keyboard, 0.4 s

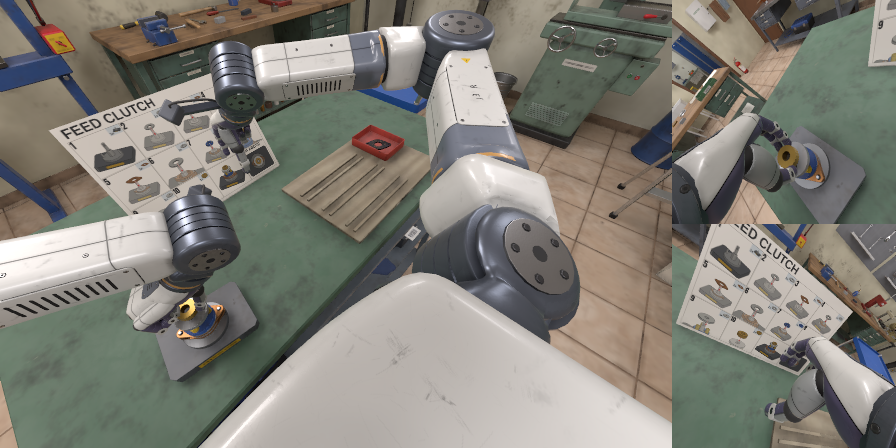R -222 356 473, 0 100 0, -62 0 79, 69, tips 15 5 124, 24 89 126, 6 89 125, -10 40 66, -22 39 60. L -259 432 158, 0 100 -1, 96 0 27, 28, tips 15 -25 124, 24 -68 125, 6 -68 125, -10 -42 56, -22 -42 51. Base. Camera 549, 0 78 62, 100 0 0

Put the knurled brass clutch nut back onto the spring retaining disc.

L> w1 e42 x15
